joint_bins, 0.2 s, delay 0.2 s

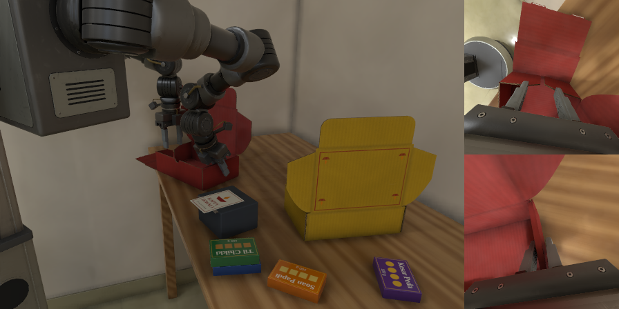R joints 80 3 -120 93 -63 -41 7, 540 -69 42, 50 -5 -87, -10 -99 0, 18. L joints 84 20 -107 82 -70 -3 57, 553 181 85, 0 0 -100, 100 -10 0, 52. Torso joints 792. Base. Camera -267 -739 475, 74 58 -34, 62 -79 0

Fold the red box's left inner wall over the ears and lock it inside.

128 129 128 127 130 129 126 1 132 137 117 132 137 122 78 0 128 128 128 128
